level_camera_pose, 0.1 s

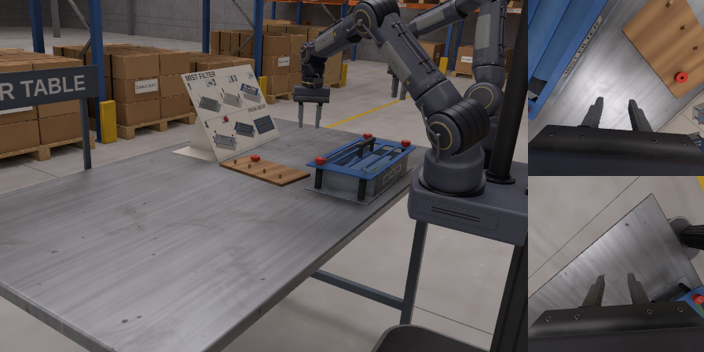R 512 298 1830, 0 100 0, 39 0 -92, 39. L 162 359 1561, 0 100 0, -100 0 -2, 42. Base. Camera 491, 2 33 94, 100 -5 0
R628575707500600500539500408039 L541590640500600500400500498042 B500500500

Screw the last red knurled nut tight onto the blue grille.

L530592637500600500400500508042
